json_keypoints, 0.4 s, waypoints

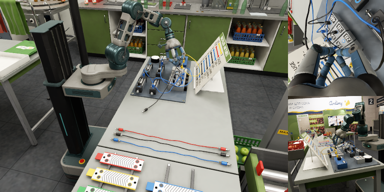R 586 186 980, 37 -43 -82, 16 90 -40, 16, tips 0 -20 156, 14 0 154, 0 14 153, -18 0 156. Base. Camera 572 -1043 1584, -14 80 -59, 99 17 -1
{"arm": {"points": [541.8, 237.0, 1079.4, 583.2, 169.4, 987.6, 589.0, 201.8, 973.3], "thumb": [0.0, -20.5, 156.4], "index": [14.3, 0.0, 153.6], "middle": [0.0, 14.4, 153.4], "ring": [-18.0, 0.0, 155.7]}, "base": [0.0, 0.0, 0.000]}

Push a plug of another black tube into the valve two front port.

{"arm": {"points": [527.1, 223.6, 1041.3, 569.3, 162.5, 946.4, 572.7, 180.6, 938.5], "thumb": [0.0, -15.5, 154.4], "index": [12.3, 0.0, 152.6], "middle": [0.0, 11.9, 152.4], "ring": [-10.5, 0.0, 152.1]}}
